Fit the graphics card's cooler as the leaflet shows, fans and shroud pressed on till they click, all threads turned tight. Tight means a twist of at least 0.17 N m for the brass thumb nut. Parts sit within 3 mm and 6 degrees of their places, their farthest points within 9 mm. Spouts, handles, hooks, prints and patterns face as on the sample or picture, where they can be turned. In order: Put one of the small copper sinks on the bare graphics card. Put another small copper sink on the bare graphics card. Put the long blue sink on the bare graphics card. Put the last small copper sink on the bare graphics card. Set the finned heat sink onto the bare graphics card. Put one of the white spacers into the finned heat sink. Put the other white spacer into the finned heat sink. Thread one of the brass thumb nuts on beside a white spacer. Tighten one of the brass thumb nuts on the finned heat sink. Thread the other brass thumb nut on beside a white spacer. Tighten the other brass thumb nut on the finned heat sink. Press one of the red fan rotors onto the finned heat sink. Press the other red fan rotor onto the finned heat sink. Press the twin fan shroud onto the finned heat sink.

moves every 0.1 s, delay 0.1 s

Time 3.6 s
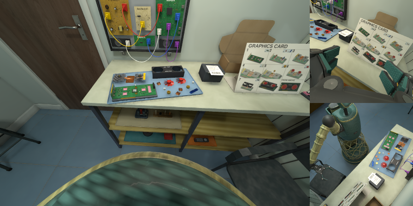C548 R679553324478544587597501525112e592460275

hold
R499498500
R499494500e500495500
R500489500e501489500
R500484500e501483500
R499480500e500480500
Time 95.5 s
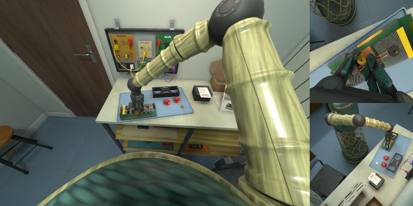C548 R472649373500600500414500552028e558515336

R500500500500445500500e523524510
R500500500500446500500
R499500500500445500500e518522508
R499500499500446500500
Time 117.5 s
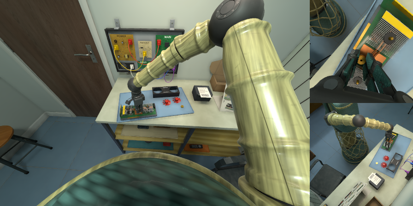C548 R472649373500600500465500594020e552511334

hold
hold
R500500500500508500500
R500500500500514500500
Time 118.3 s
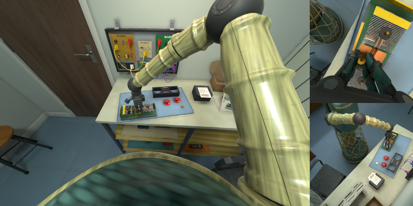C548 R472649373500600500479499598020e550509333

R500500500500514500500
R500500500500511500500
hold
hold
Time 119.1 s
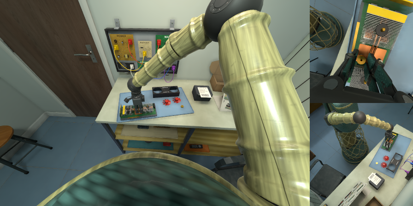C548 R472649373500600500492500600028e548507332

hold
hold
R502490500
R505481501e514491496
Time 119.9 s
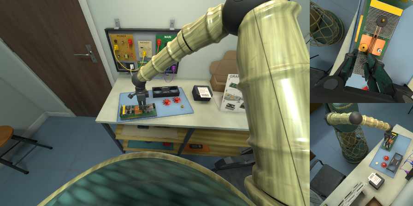C548 R482639375500600500478500598031e561504330

R526498506500460500500e542515505
R532499507500459500503e546517504
R538499508500459500500e549518501
R543500509500459500500e551518498
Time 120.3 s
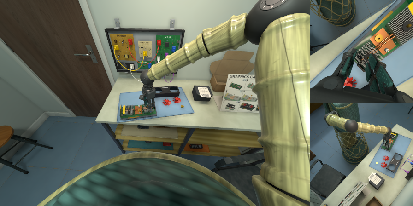C548 R496639378500600500426500567035e581511331

R544501509500459500500e550519496
R544500510500458500504e547518494
R544501510500458500500e546517491
R544500510500459500500e544517489
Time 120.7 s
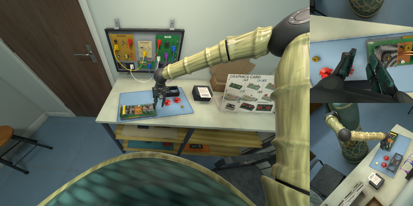C548 R515639382500600500401500510039e603519328

R544500509500459500500e542518488
R543500509500459500504e540517487
R544500509500459500500e537517486
R543500510500458500503e535516485
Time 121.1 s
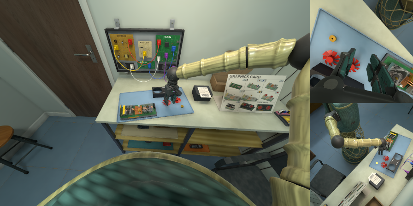C548 R535639386500600500413499450043e621527322

R536501508501459500500e529515487
R530502507501459500500e523514490
R524503505500462500500e518513492
R521505504500467500500e515512493
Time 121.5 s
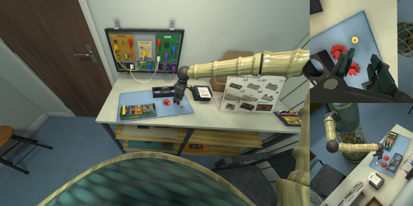C548 R549640389499600500457500410046e632533317

R522509505500481499500e513511494
R523513505500494499500
R517516504500499500500
R509515502
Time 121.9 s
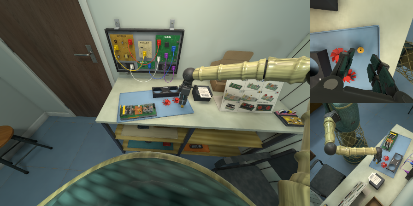C548 R558645391500600500474500404046e637538315

R503512500
R500509500
R499506500
R499504500
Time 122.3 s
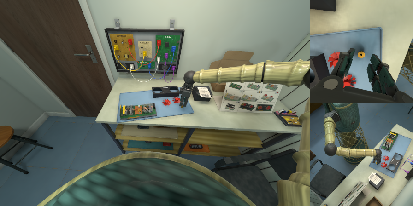C548 R559650392500600500474500404046e637540316

hold
hold
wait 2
R500491500e503499497
R500484500500497500500
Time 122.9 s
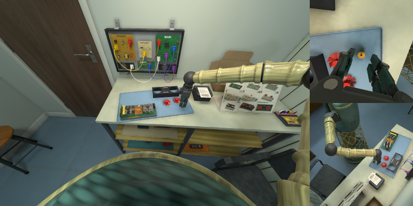C548 R559650391500600500473500404046e637540315

R500487500500485500500
R500495500500472500500e503502498
R500499500500465500500e505507498
R500499500500462500500
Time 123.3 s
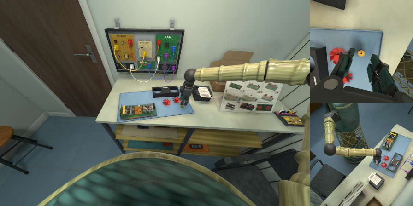C548 R560645392500600500502500400046e639540314

R500499500500462500500e504508499
R499500500500462500500
R499501500500464501500
R500501501500467501500e504507499
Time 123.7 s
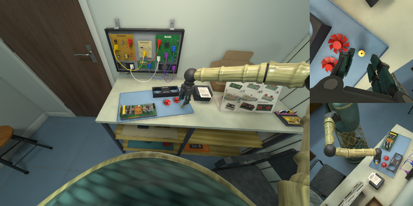C548 R559645392500600500556500417046e639542314

R500501500500472500500
R500502500501477500500
R499504500501485500500e502506500
R499508500500492500500
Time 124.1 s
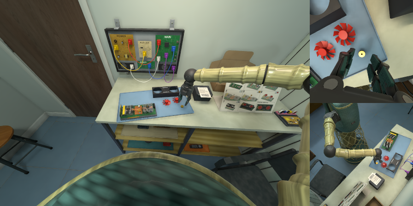C548 R560646392500600500584500445046e641545314

R500509500
R500508500
R500505500
R499503500
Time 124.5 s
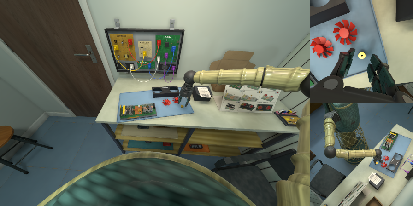C548 R559650392500600500586500449046e640547315

hold
R500500500
hold
hold
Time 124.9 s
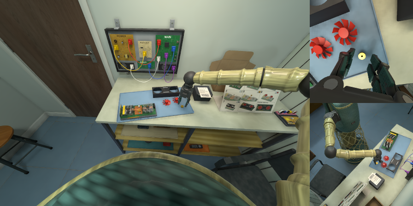C548 R560650392500600500586500449046e640547315

R499502499500492500500
R500506499500483500492e502507500
R500509499500475500500e503511500
R500510499500471500490e501509501
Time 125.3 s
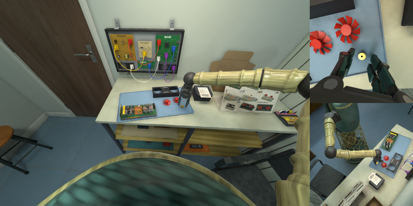C548 R560652392500600500595500470037e641550315

R500510499500474500500e501508501
R500509499500481500500
R500510499500490500500
R500511499500497500480
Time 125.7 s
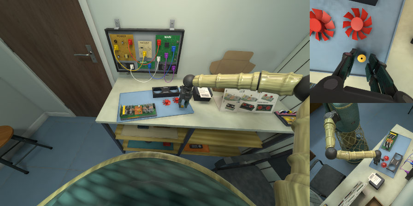C548 R560657391500600500600500499036e641553315

R500508500
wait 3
R500502500500501500494
hold
hold
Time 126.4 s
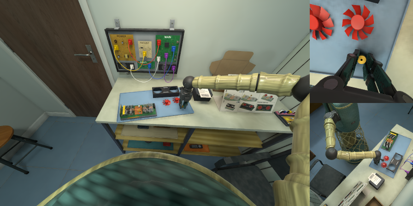C548 R560658391500600500600500499021e641553316

R500492500
R499480500e502490496
R495466500e501486496
R488458499500499500500e497481498
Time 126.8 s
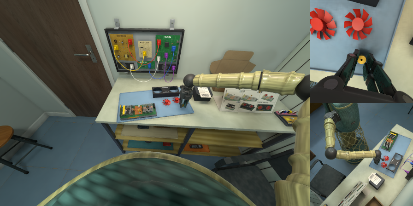C548 R559650391500600500600500499021e641549314

R475460499500496500500e489479504
R462468499500492500500e480483512
R454481499499487499500e474490518
R449490499500483500500e470496522
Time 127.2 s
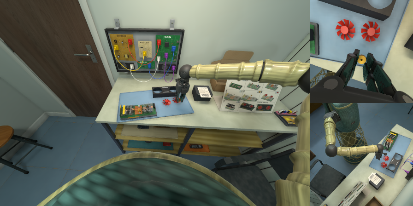C548 R544636391500600500599500511021e634542319

R448497498500483500500e468501523
R447499498500485501500e466502523
R447500497500485501500e465503522
R447500497500485500500e464503521
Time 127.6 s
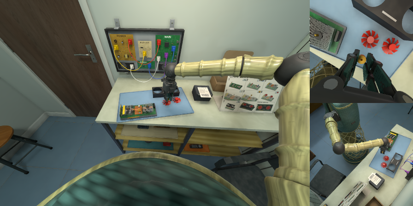C548 R521636390500600500594500535021e619542329

R447500498500486500500e463504520
R446500498500486501500e461504519
R448500498501486501500e461503517
R448499498501486500500e460505516
